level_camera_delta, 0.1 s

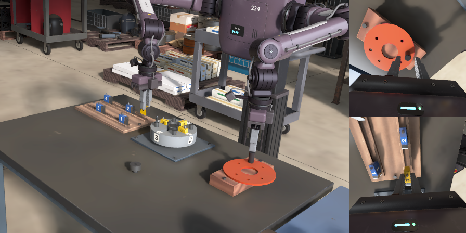R -65 589 1624, 0 100 0, 71 0 70, 13. L 278 559 1267, 0 100 0, 21 0 98, 34. Base. Camera 660, 3 36 93, 100 -8 0

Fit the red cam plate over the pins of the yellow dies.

R505460489500482500487 L500500501500500500500 B500500500
